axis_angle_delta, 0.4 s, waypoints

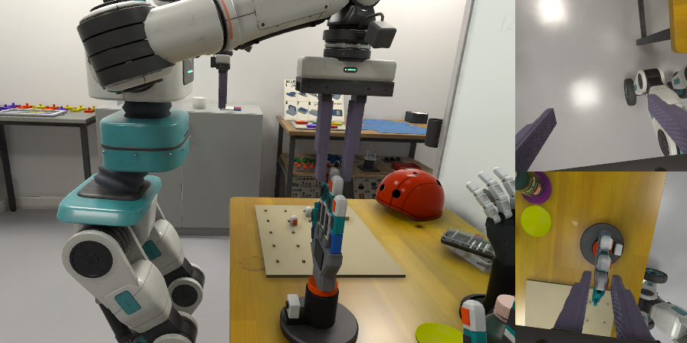R 417 -445 273, 0 1 -100, -100 -1 0, 28. L 220 380 275, 0 0 -100, 0 -100 0, 128. Base. Camera 265 -973 432, 7 95 -29, 100 -5 5

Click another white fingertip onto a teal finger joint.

right position: 0.0 0.0 1.0; rotation: -0.98 -0.20 0.05 0.2
left position: 0.1 0.0 0.1
base: 0.0 0.0 0.0
